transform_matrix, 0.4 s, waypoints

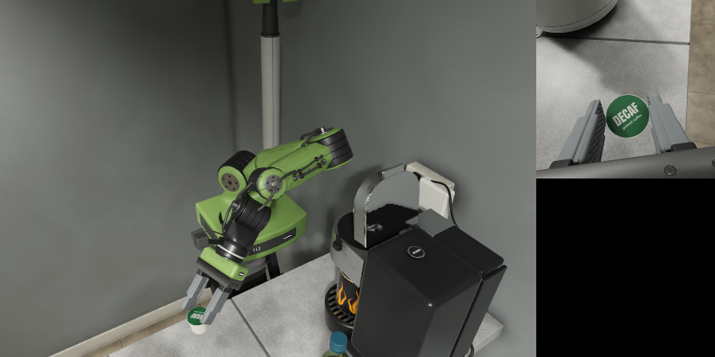R 378 -284 1217, 25 -71 -66, -95 -32 -1, 46. Camera 922 -434 1897, -72 42 -55, 51 86 -1
matrix: 0.208 -0.946 0.248 0.378 -0.624 -0.324 -0.711 -0.284 0.753 -0.007 -0.658 1.217; gripper: 0.046

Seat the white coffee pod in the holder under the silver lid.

matrix: 0.367 -0.818 0.443 0.395 -0.531 -0.575 -0.622 -0.232 0.764 -0.007 -0.646 1.304; gripper: 0.044
